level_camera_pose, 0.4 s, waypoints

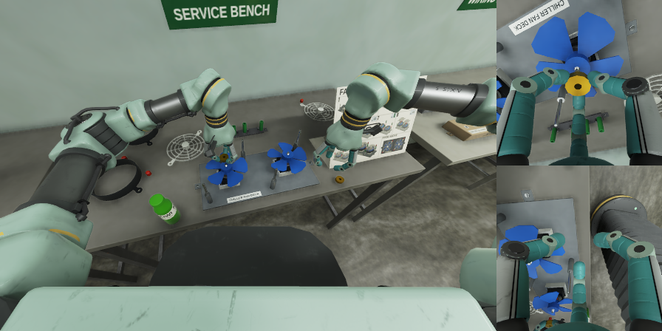R 259 411 339, 0 100 0, -35 0 -94, 43, tips 0 -29 146, 26 15 146, -26 15 146. L -87 437 381, 0 100 1, -93 0 -36, 26, tips 0 20 146, 20 -11 146, -17 -10 146. Base. Head 0 52. Camera 586, 0 79 62, 100 0 0
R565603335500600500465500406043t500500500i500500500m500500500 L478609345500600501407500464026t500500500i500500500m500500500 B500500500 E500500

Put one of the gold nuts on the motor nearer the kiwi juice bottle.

Rt500499500m500500501 L479612345500600500407500464010t500489495i481508491m518507491
